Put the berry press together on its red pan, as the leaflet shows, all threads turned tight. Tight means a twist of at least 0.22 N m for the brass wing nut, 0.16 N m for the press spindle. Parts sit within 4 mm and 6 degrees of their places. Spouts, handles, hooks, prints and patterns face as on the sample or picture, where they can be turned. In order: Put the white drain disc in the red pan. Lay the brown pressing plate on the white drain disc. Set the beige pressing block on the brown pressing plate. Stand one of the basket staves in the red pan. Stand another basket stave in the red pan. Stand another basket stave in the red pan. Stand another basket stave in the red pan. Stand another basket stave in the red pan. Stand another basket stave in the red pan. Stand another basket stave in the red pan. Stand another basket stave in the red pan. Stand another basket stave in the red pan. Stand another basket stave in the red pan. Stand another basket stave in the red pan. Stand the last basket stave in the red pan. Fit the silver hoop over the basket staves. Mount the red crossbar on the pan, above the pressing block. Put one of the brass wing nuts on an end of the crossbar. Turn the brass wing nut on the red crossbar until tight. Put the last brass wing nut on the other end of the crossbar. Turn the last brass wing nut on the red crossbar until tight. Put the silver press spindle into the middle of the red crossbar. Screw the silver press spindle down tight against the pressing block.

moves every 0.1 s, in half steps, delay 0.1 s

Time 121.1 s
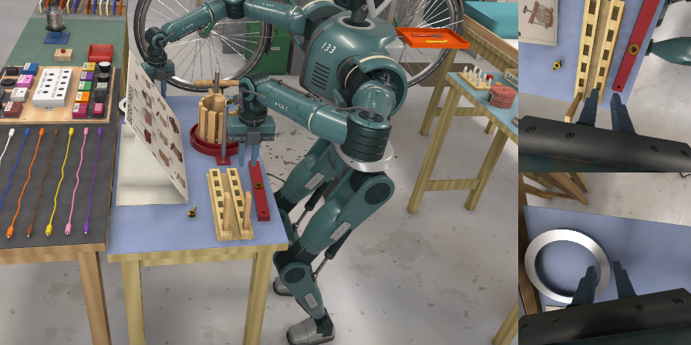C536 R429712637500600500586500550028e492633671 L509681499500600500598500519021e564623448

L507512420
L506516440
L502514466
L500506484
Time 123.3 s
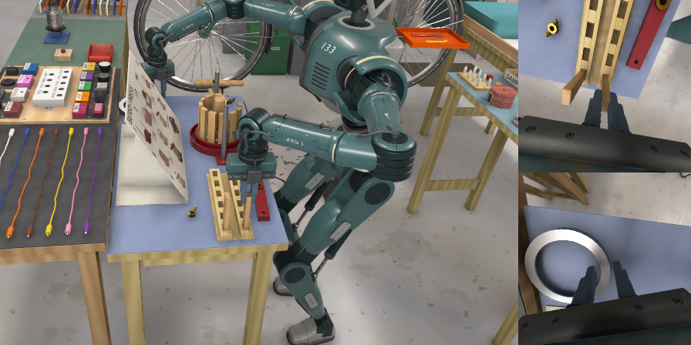C536 R429712637500600500586500550028e492633671 L510693479500600500598499520011e576630446

L500452500
L500424500
L500408503
L499400514500498500500e488466505
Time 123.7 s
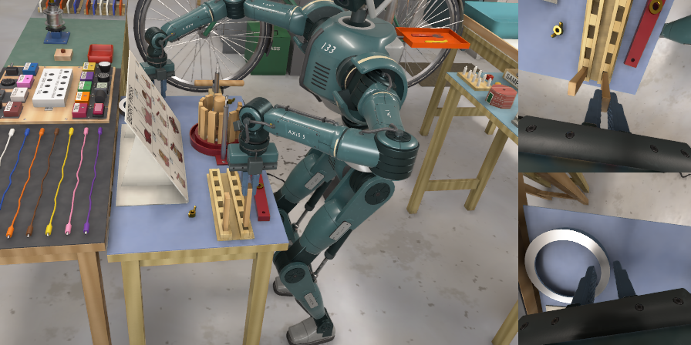C536 R429712637500600500586500550028e492633671 L510684480500600500598500520011e577628446

L496406533500496500500
L492432566500492500500
L492462595501488498500
L489478608500486500500
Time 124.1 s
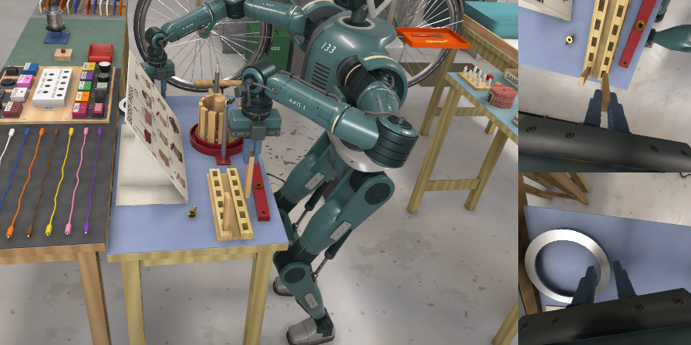C536 R430712637500600500586500550028e492633671 L509666487500600501597500523011e572621447

L489482610500486500500e425454531
L490482609500486500500e423452540
L490480609503486500500e425454547
L489482610503486500500e424456554
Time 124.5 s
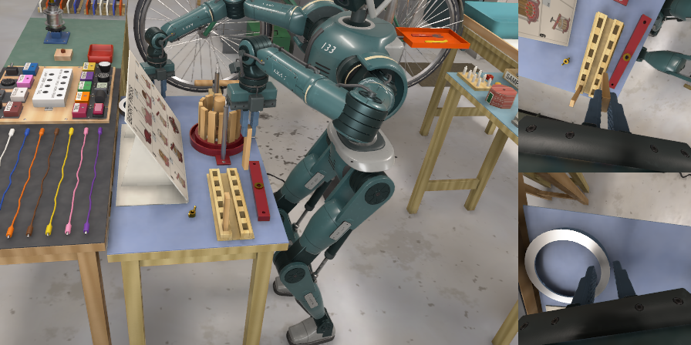C536 R429712637500600500586500550028e492633671 L507661510500600500595500532011e556612454

L489482610502486501500e424454564
L489482610500486500500e427456572
L489480608500486500500e433460577
L489480608502486501500e440464582
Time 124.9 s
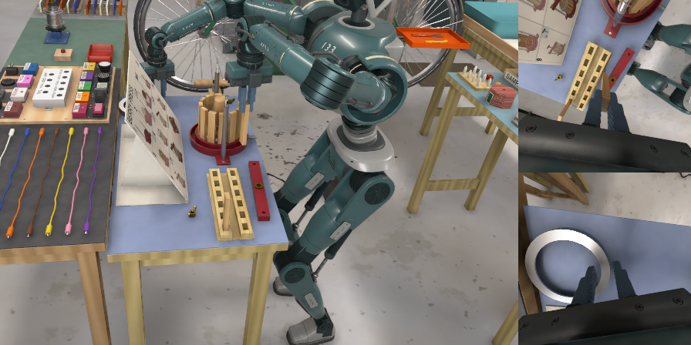C536 R429712637500600500586500550028e492633671 L505657533500600500591500542011e540602467

L489480610502486501500e444466586
L490482609503486500500e450470591
L489482610501486498500e457472596
L488482609500486500500e464476600
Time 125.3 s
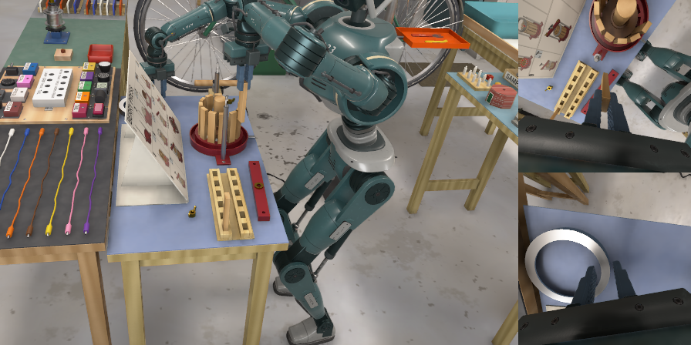C536 R429712637500600500586500550028e492633671 L502653556500600500586500551011e528595485

L489480608502486501500e472480599
L490480609502488501500e478484601
L489484608502488501500e483490602
L490500603500486500500e486500602
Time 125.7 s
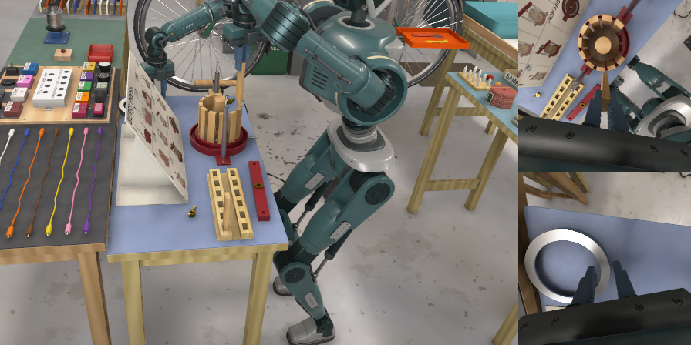C536 R429712637500600500586500550028e492633671 L500649579500600500581499559011e521591507

L490522593500488500500e487510591
L494560557502494501500e484524554
L498592522e478534521
L500604500e478538505
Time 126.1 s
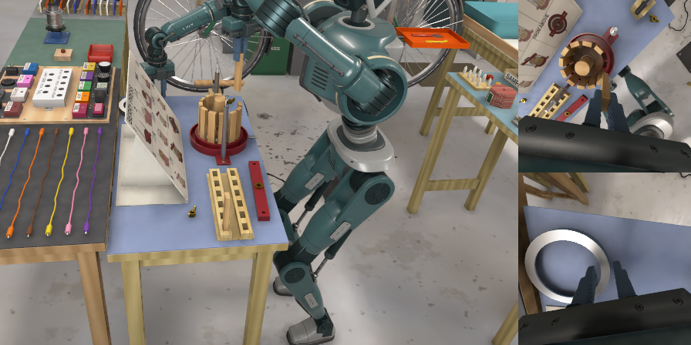C536 R429712637500600500586500550028e492633671 L498654597500600500576500565011e518592525

L500596497500500500500
L500572500
L500546500
L500526497
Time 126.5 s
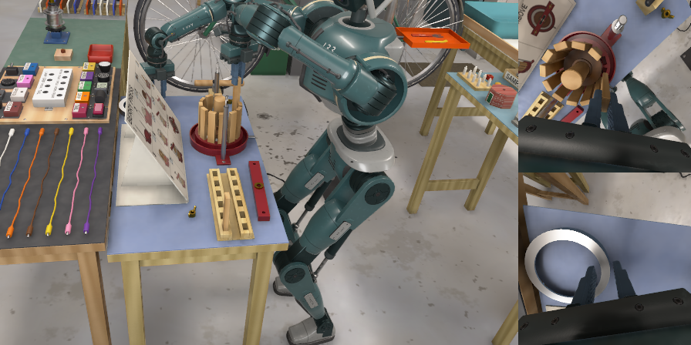C536 R429712637500600500586500550028e492633671 L498673598500600500575500566011e514600527

L500514497
hold
hold
hold
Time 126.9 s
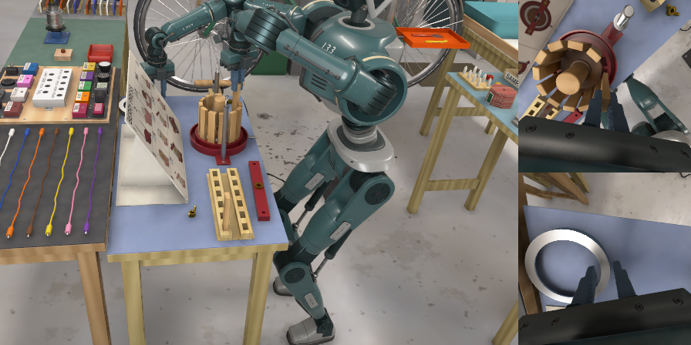C536 R429712637500600500586500550028e492633671 L498677597500600500575500566011e513602527

L499512502
L500526503
L502536501
L500536500
L500532500e498508506
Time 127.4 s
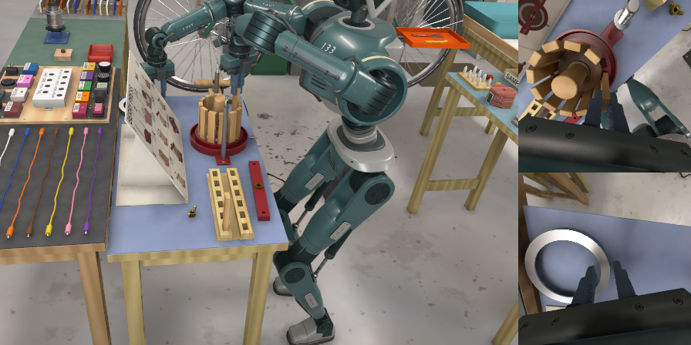C536 R429712637500600500586500550028e492633671 L498681597500600500575500566011e512604528

L500528500
L500524500
L500524500
L500520500
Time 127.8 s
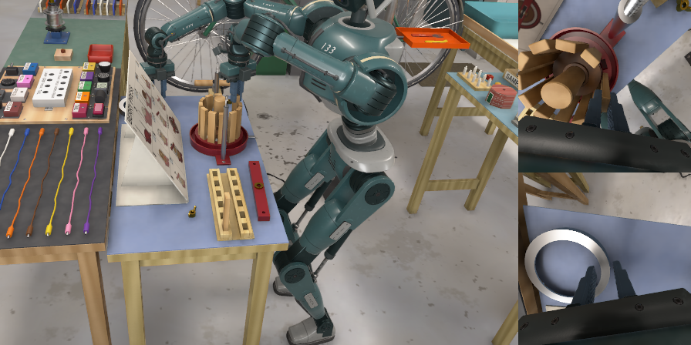C536 R429712637500600500586500550028e492633671 L498688597500600500575500566011e511606529

L500516500
hold
hold
L500502500
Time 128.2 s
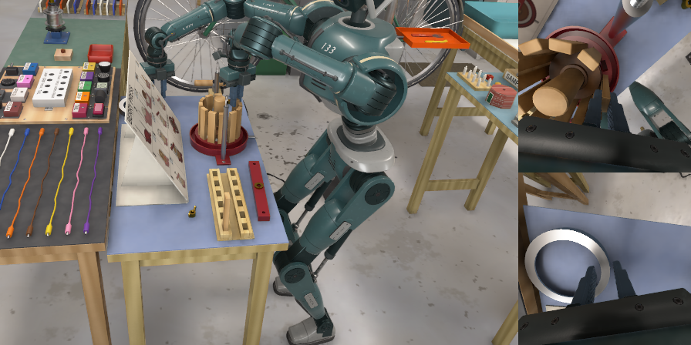C536 R429712637500600500586500550028e492633671 L498691597500600500575500566011e511608529

hold
L500502500500500500510
hold
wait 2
L500488500
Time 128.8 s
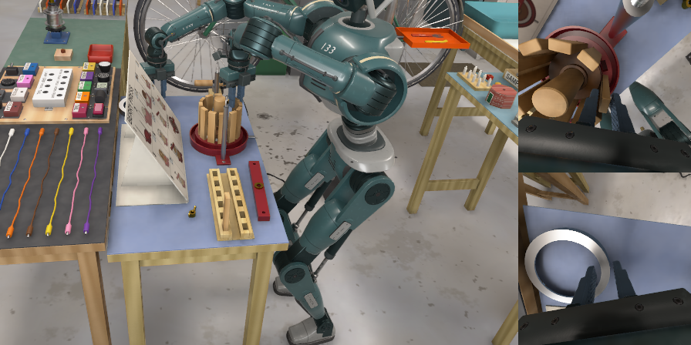C536 R429712637500600500586500550028e492633671 L498691597500600500575500566021e510608529

L500466500
L500444490
L505426473500502500500e517456464
L509430448500506500500
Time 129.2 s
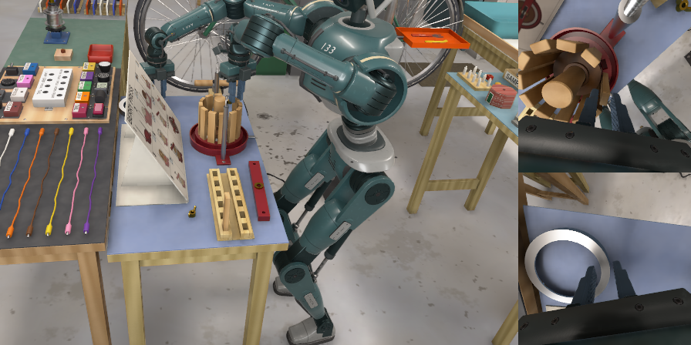C536 R429712637500600500586500550028e492633671 L498685597500600500575500566021e511606527

L514452421500510500500
L518480400500512500500
L518498393500514500500e523490397
L520508392498514499500e529494399
